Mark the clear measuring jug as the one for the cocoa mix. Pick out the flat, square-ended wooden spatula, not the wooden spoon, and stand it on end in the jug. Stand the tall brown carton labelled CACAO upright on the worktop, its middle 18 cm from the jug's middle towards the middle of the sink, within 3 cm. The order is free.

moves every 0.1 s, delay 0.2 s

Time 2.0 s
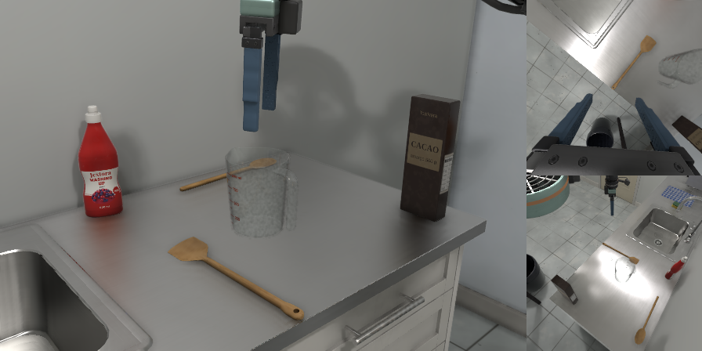C520 R498537410495600508525494597080e555492355

hold
R501504498500499500500
R502510496501496500500
R502513494501492500500
R502514494502488500500
R502514495503485500500
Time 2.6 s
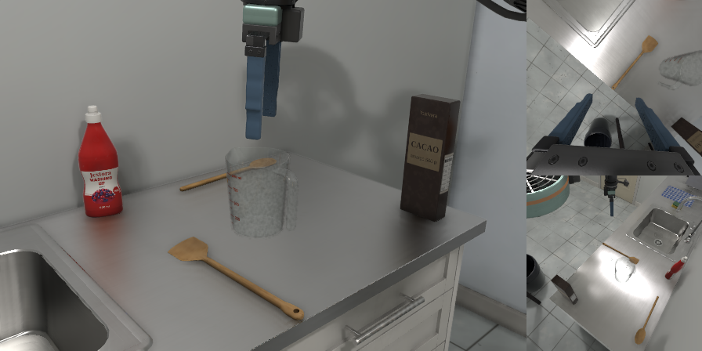C520 R498540409495600508521493598080e555493354

R502515496503483501500e509503491
R502515495503482501500e510502491
R502515495503482500500e508503492
R502515496504482499500
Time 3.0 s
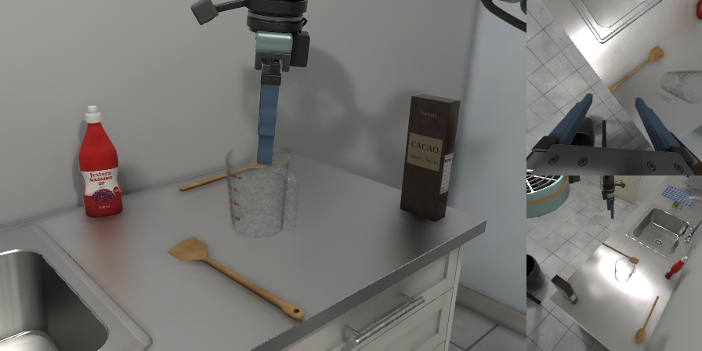C520 R499547407492599511497489599080e559495350

R502516497504482499500
R502515498504483500500
R502515498504483500500
R502516498504482499500e507503494
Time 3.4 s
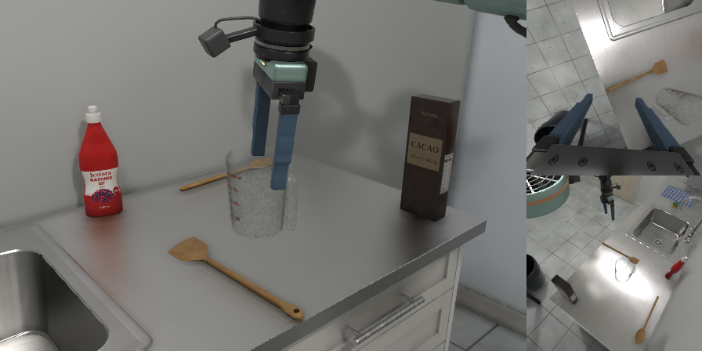C520 R500554405489598514467483593080e563498345

R502516499504482499500
R502516500504482499500
R501516500504482499495
R501515500505483499500
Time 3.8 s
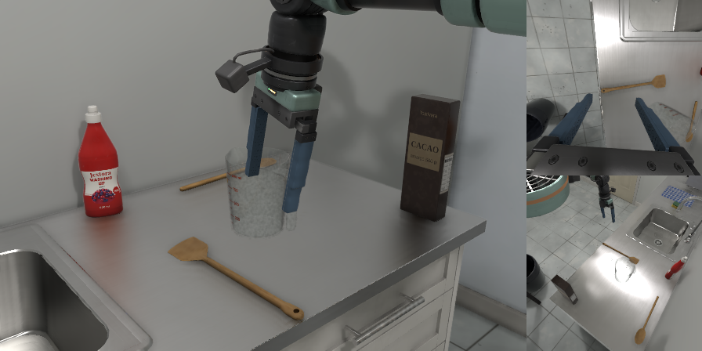C520 R501561405486598517445478581080e565500343

R502515502505483499494e505505496
R501516502505482499500e504503497
R501515503505482498494
R501515504505483498500
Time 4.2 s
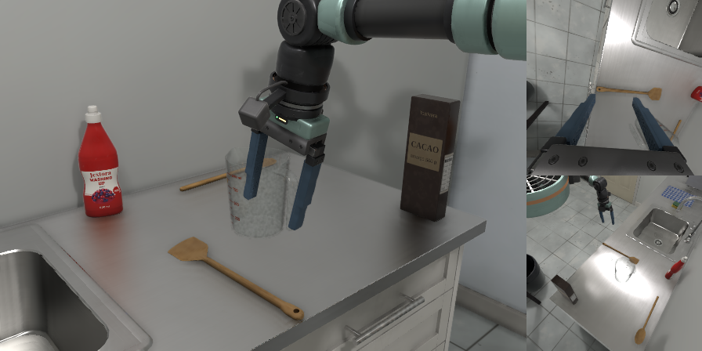C520 R502569405482596520423474558069e568503341

R501516505505483498495
R501516506506483498500
R500514506506483498494
R500514506506483498500e500506499
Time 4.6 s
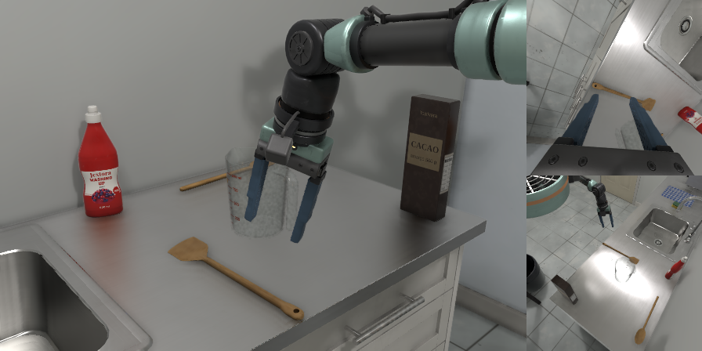C520 R502576407480595523410473533058e568507340

R500514508506483498495e499504500
R500514508506483498500
R500514509506483497495
R499513509506483497500
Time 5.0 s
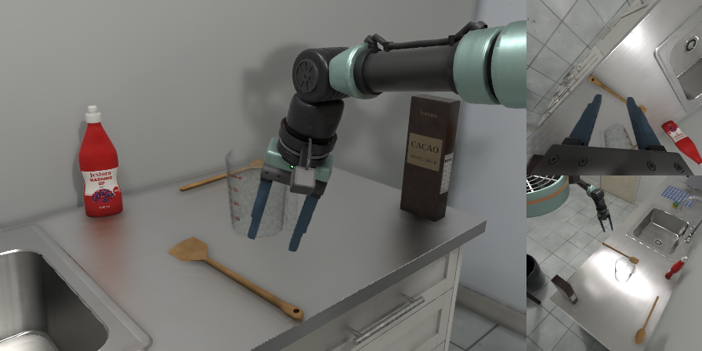C520 R502581410477594526404474509047e568509339

R499513510506483497494
R499513510507483497500
R499512510507483497500
R499512510507483497500
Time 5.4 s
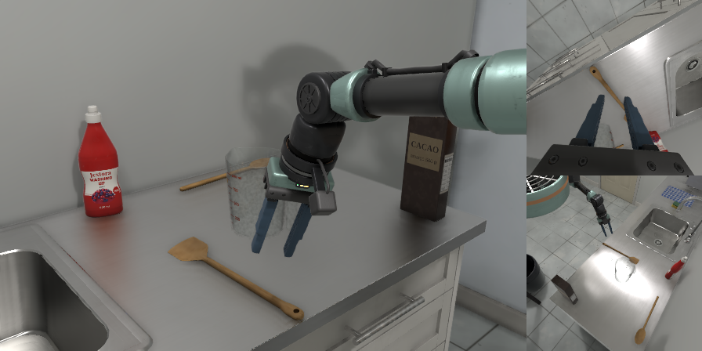C520 R502588415474592529405480478036e566515340

R498512511507483497500e495509502
R498512511507484497500
R497511511507484497500
R497511511507484497500
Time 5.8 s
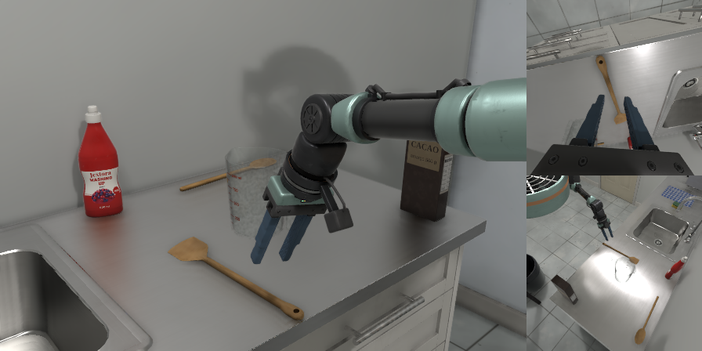C520 R501593419471591531412487455036e565519341

R497511510506486497500
R497511509505490497500
R496512507503493498500
R497509505502496499500
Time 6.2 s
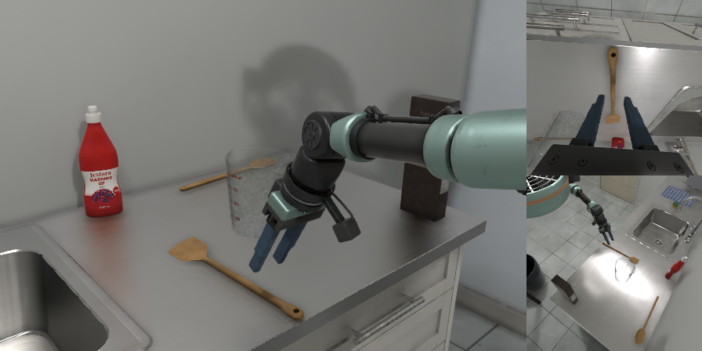C520 R500598425468589533424498435036e562527343

hold
hold
R499501500500500500496
R498506502
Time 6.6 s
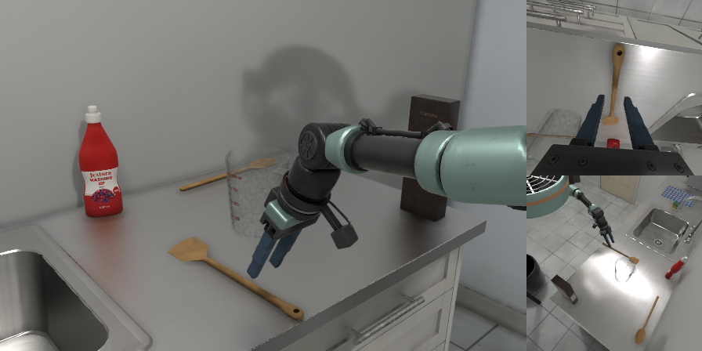C520 R499601426468589534427499432036e562530343

R496513505
R493519507
R492522509
R494518508
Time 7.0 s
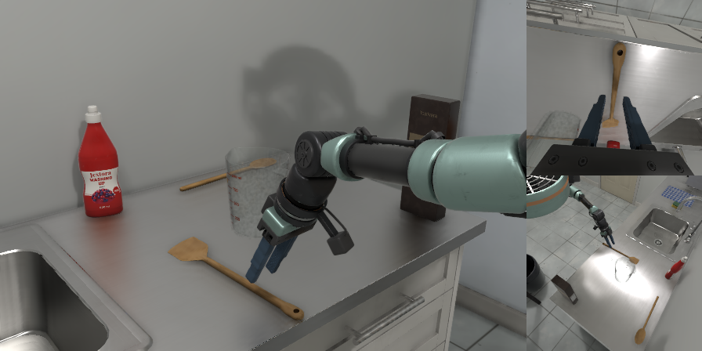C520 R497606428468589534427500432032e560533346

R495512504500500501497
R498506501
Re498496501
hold
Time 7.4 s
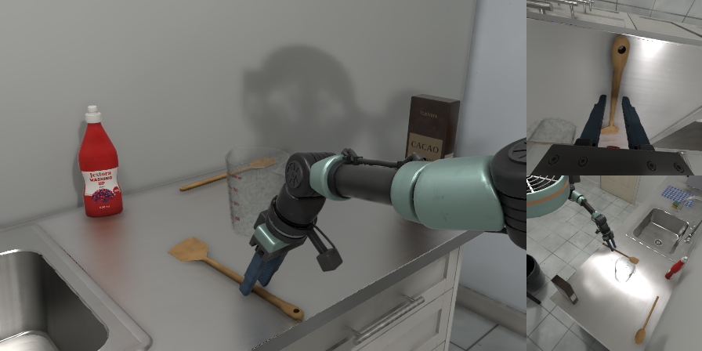C520 R495612430468588534427499432029e558537348

hold
R499500500
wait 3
R500500500500500500471
hold
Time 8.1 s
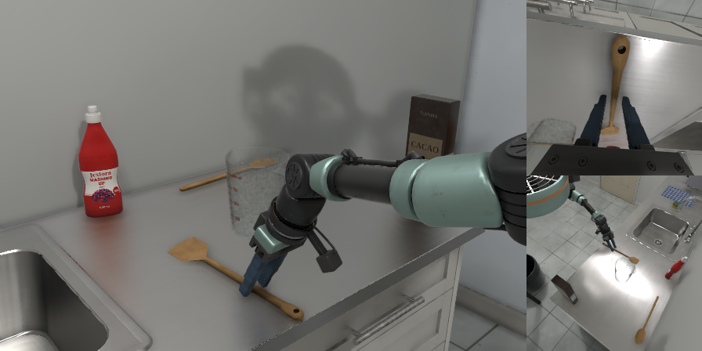C520 R495612430468588534427499432029e557536349

hold
hold
R500495500
R499487501
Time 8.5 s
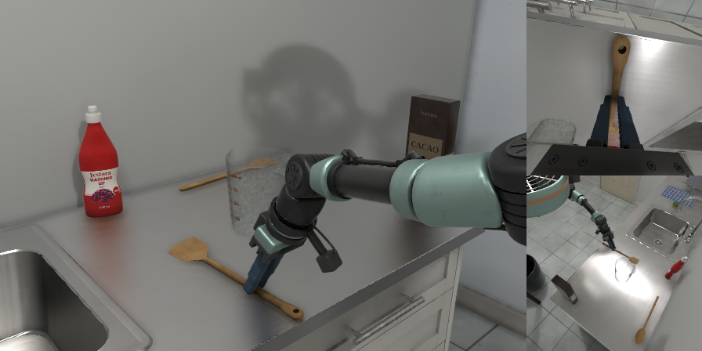C520 R495612430468588534427499432011e557536349

R497477503
R495467506
R491458509
R488453512
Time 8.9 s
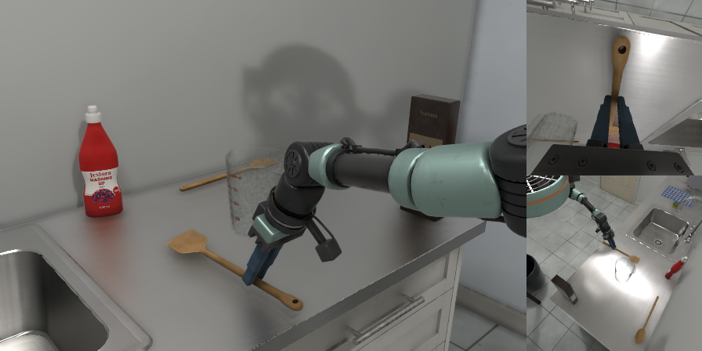C520 R494605431468588534427499432011e556531349

R486451514e486473510
R485451516499501501500e484471514
R487457515498505503500
R489469512495511505500
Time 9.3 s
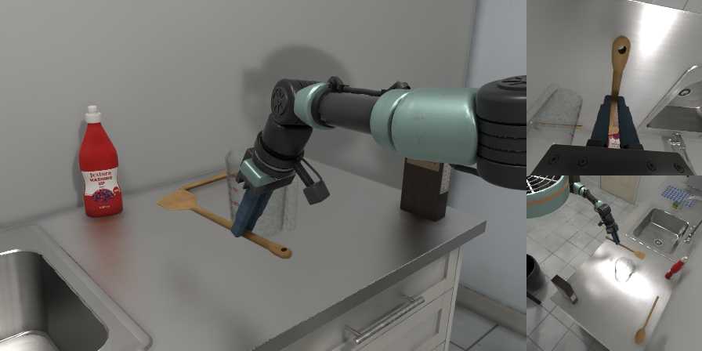C520 R489584436468589533427499432011e550520353

R491477509493514507500
R493481507493515508500
R493483507493515508500
R494483507492515508500e495485509
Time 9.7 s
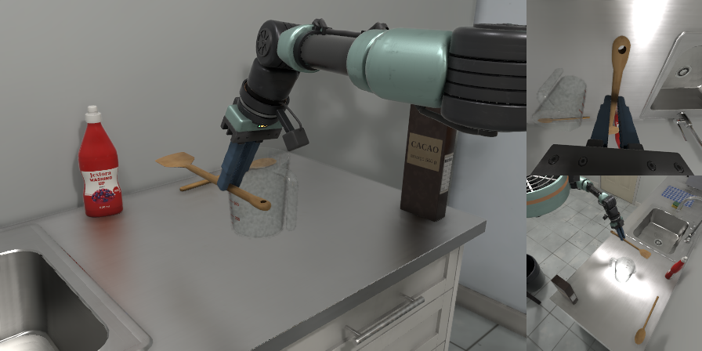C520 R484570442466589532417487446011e546513358

R494483507492515508500e495484510
R493483508493516507500e495488510
R493483508492515507500
R494483508492515507500
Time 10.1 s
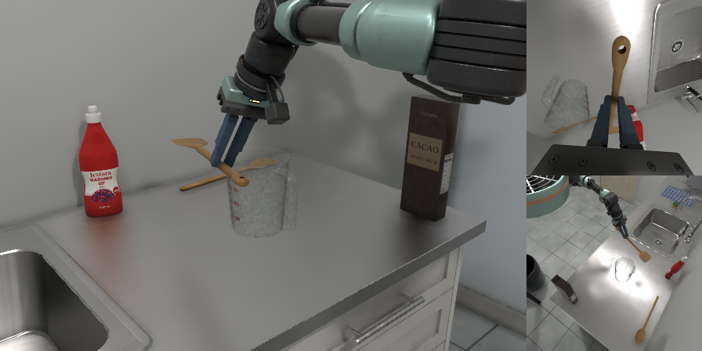C520 R481563445463588529409472470011e544507362

R494483508492515507500
R494483509492515507500
R493483509492515507500
R494483509491515507500
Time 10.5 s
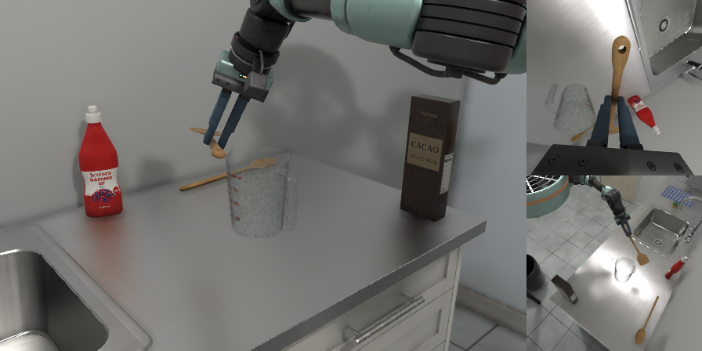C520 R479556448461588528408461493011e542504365

R494484509491515506500
R494484510491515506500e497488513
R494484510491515506500e498487513
R494484510491515506500
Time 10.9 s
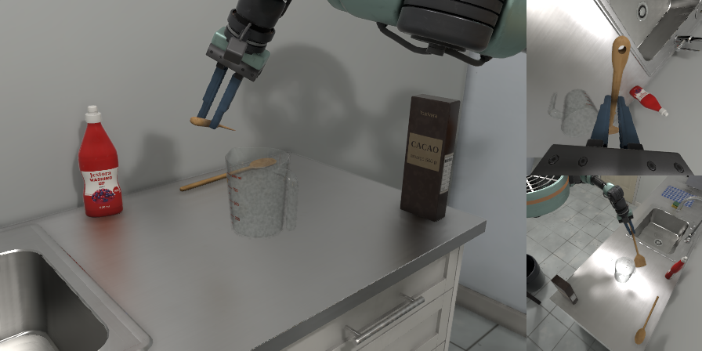C520 R476549452458587525414453520011e540500371

R494484511492515506500
R495484511491514506500
R495484511491514506500
R495485512491515506500
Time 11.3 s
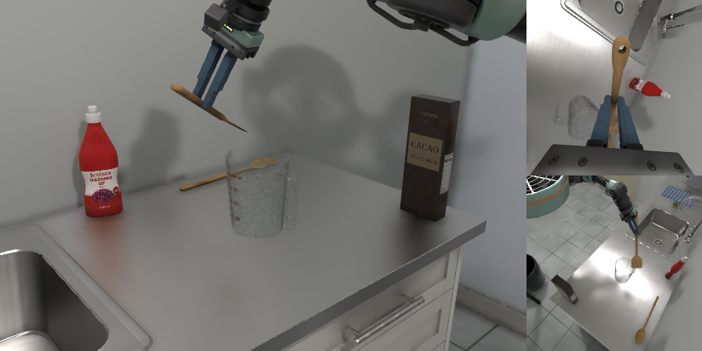C520 R473541457456587523426450546011e539495377

R495485512490515506500e495500515
R495485512490515506500e494501517
R495486513490515505500
R496487514490514505500
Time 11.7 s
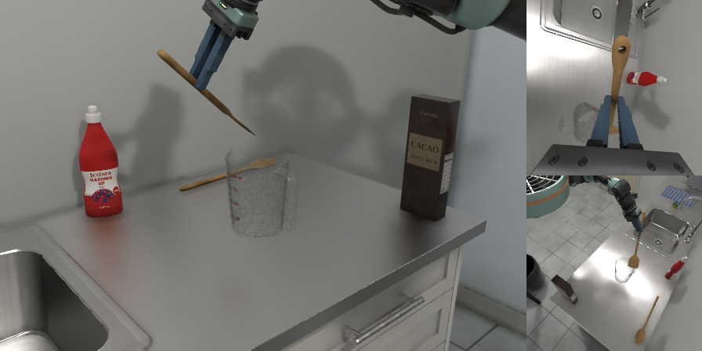C520 R471534463453586520446454571011e537493386

R496487515490514506500e496501518
R497488514490515506500e496502517
R497489515490515505500
R498489517490514505500
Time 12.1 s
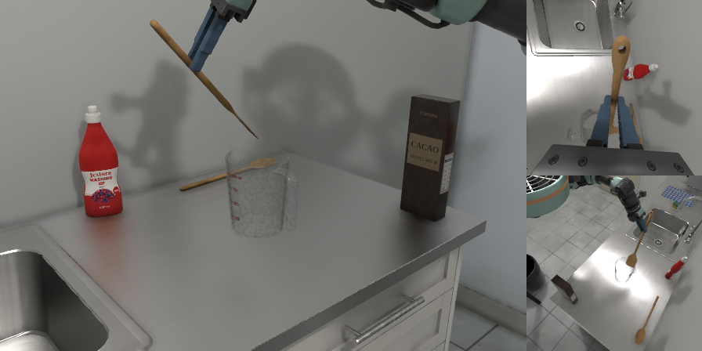C520 R469528468450585518465462585011e536492392

R499490518490514504500
R500492518489515504500e498503522
R501494518490514505500e497504522
R501496517491512504500
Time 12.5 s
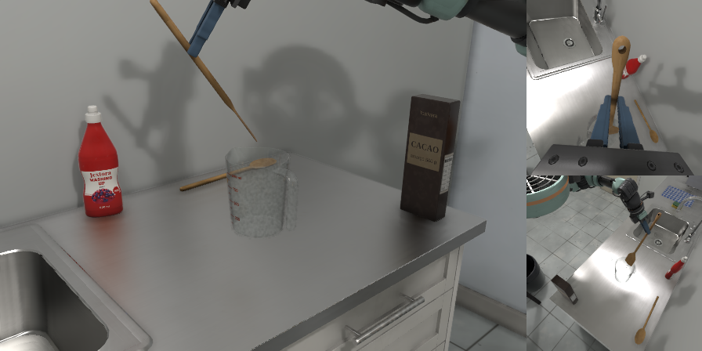C520 R469523476448584516491477597011e535492404

R502498516493510503500
R504500517495507502500
R504501513
R502500506
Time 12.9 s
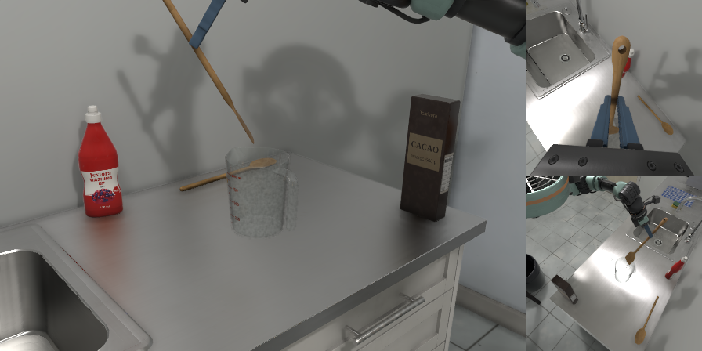C520 R469522484446583514509489599011e536492412

R500500501500500500500
hold
hold
R502508500
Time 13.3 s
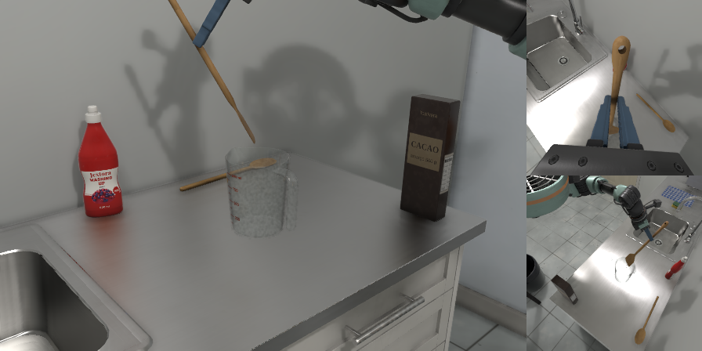C520 R470522487446583514511491599011e536492413

R504518500
R505529499
R507538499e494513490
R509546500e494517489
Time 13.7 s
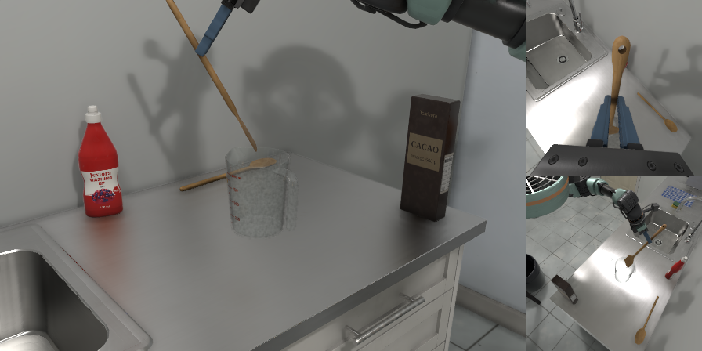C520 R472530487446583514511491599011e534495410

R510550500e494520490
R510550500e495520492
R510547500
R508538501
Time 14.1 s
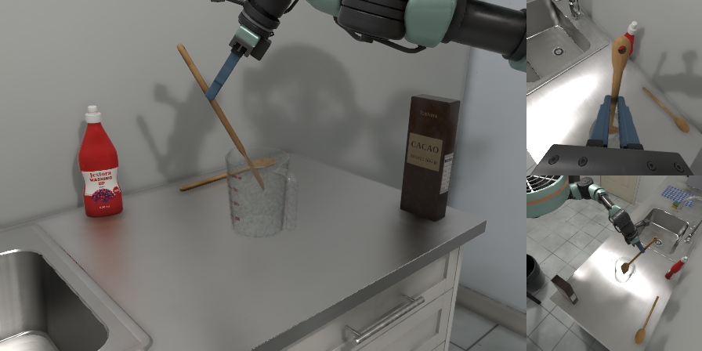C520 R476551487446583514511491599011e532503406

R506528501
R504519500
R503512499
R501507499
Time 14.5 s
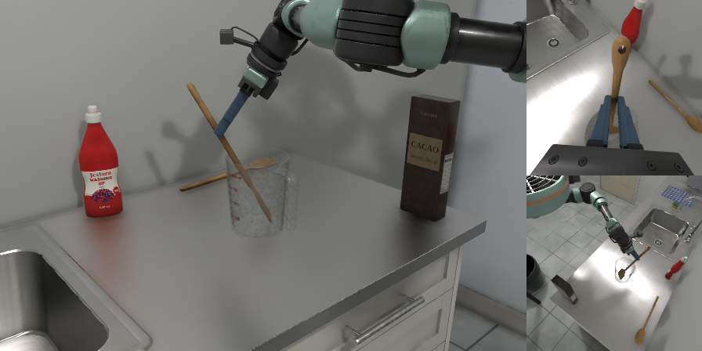C520 R479565487446583514511491599011e531510405

R500502500
hold
hold
hold
R500499500500500500520
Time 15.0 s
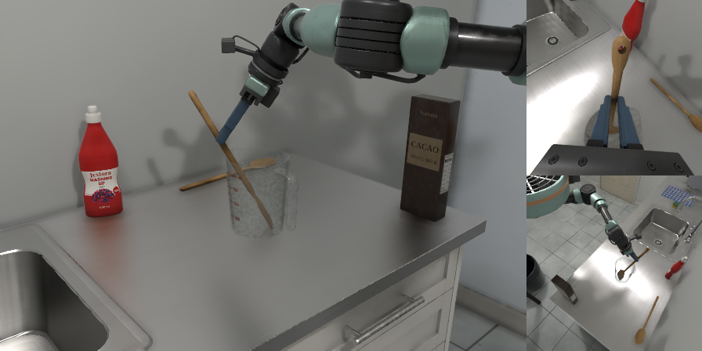C520 R479567487446583514511491599011e531511405

hold
R500500500
hold
hold
hold
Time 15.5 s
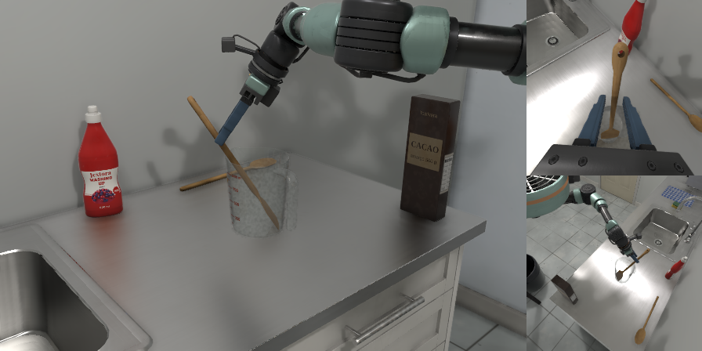C520 R479566487446583514511491599031e531511405

R505494499500500500504
R511487500500500500512
R520483503499501500500
R530482507499503499508e502485503
R540483512498506498500
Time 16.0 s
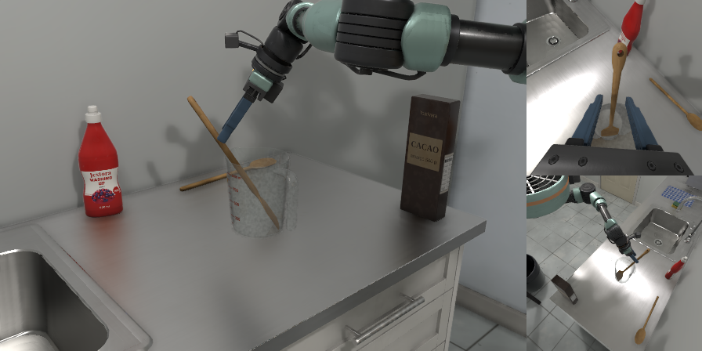C520 R482563487446583514511491599043e531508404

R547487515496510498508
R550489516496512497500
R550491515497512497503e503489511
R550492515497512497500
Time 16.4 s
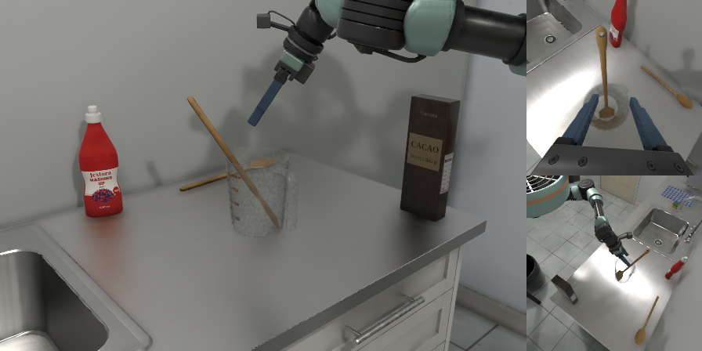C520 R501556492450585517523494597059e532503407

R550492514497512497500
R550492514497512498500
R550492514497512498500e504492518
R551493513498513498500e505492518
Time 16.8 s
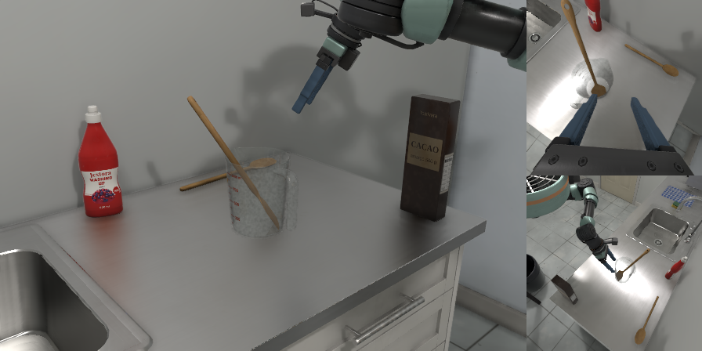C520 R523552498456587521540498592062e533499413

R551493512498513498500e506493520
R551492512498512498500e507493522
R551493512498512498500e508494524
R552493512498513498500e509494524
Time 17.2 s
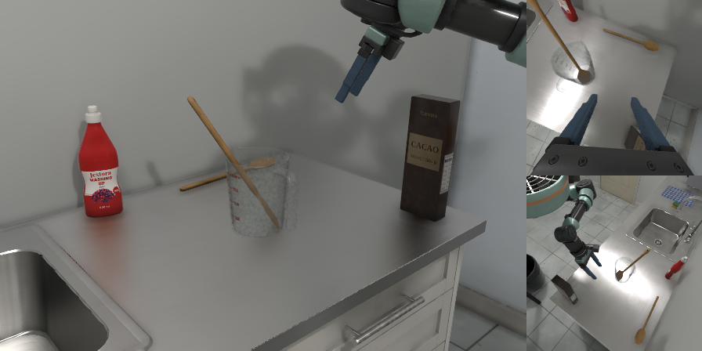C520 R546548504463589526557500582062e536496422

R551494511499512499500
R546495509499511499500
R540496508499509499500
R530499506500506499500
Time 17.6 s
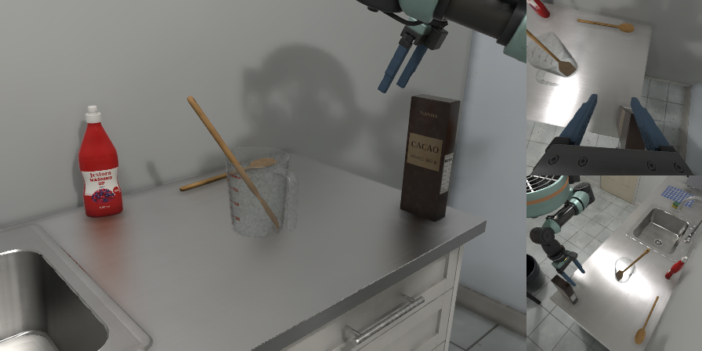C520 R569546509470590530571500570062e541493433

R520501503
R510501501
hold
hold
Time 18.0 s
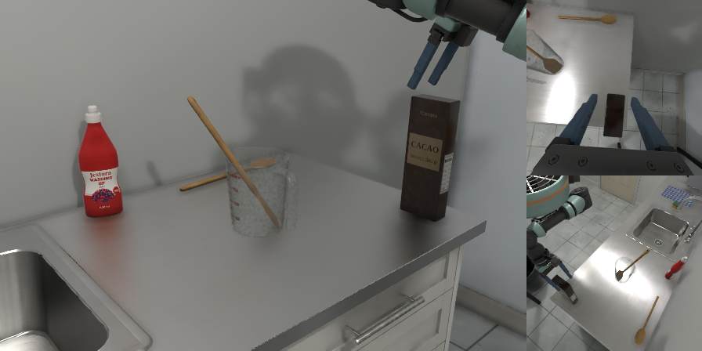C520 R581545511473591532576500565062e544493439

hold
hold
R501506499500500500496e500499499
R502513498
R502520496500500500496
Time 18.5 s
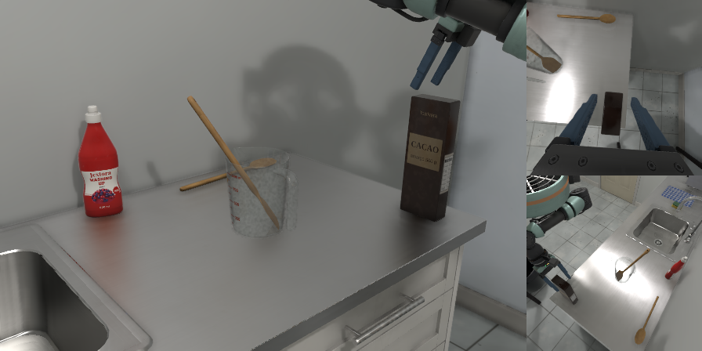C520 R581545511473591532576500565062e544493439

R503526496
R503530496500500500496
R504529496
R503523496500500500496
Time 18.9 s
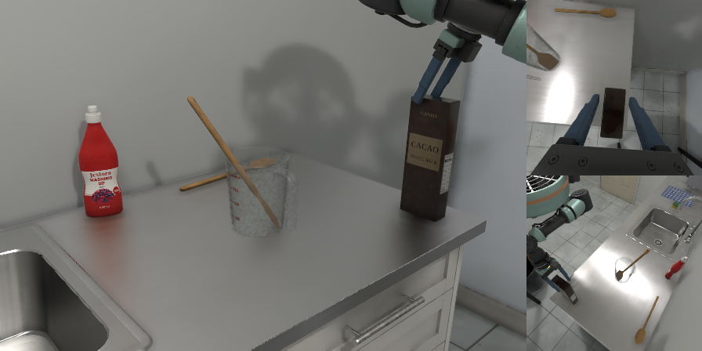C520 R582555509473591532576500565051e543498440

R502516497
R502508499500500500496
hold
R500500500500500500496
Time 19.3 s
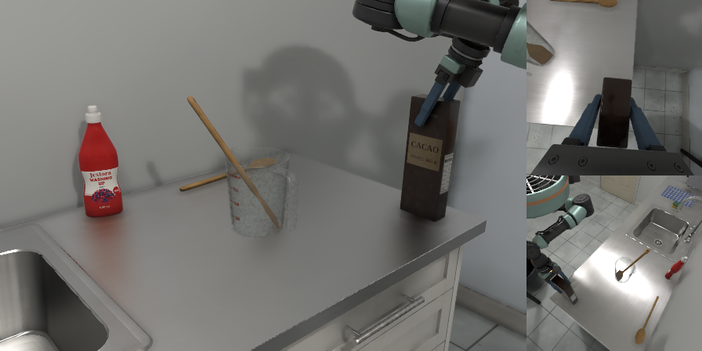C520 R584565508473591532576500565043e542501441

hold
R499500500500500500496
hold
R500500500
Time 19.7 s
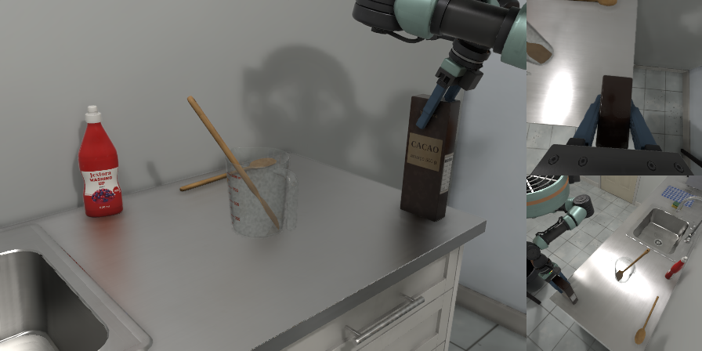C520 R584565508473591532576500565040e542501441

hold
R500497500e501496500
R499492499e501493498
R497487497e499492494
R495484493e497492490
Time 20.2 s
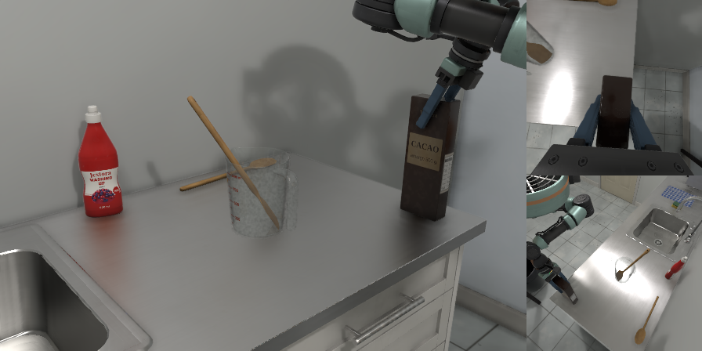C520 R584563508473591532576500565040e542500440

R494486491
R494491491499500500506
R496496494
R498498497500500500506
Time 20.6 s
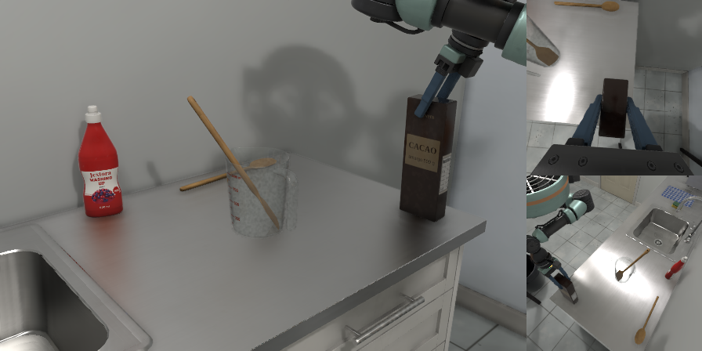C520 R581558504473591532576500565042e541497436

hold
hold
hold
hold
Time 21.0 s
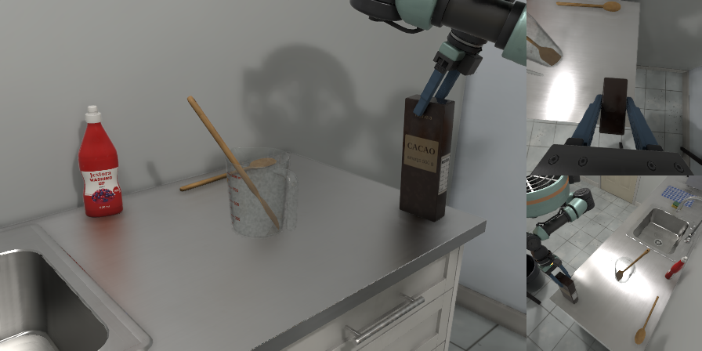C520 R581557503473591532576500565042e540497435

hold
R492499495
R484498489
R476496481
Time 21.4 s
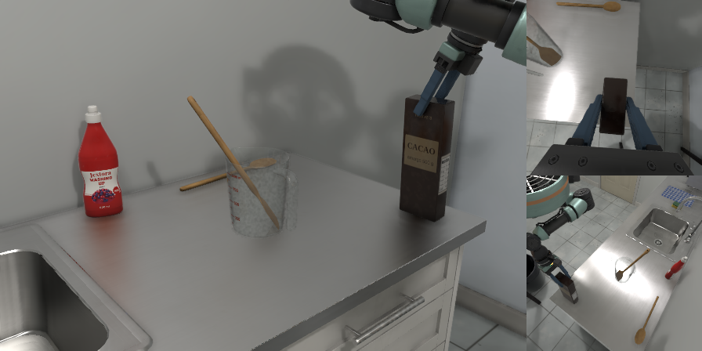C520 R579557503473591532576500565042e539497433

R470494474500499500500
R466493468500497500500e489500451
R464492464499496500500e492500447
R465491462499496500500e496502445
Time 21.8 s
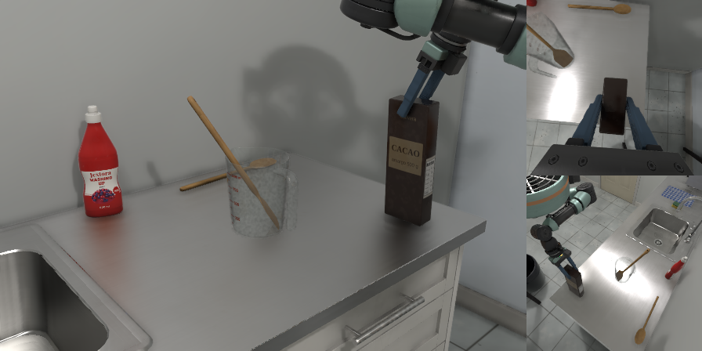C520 R566555492473591531575500566042e534498416

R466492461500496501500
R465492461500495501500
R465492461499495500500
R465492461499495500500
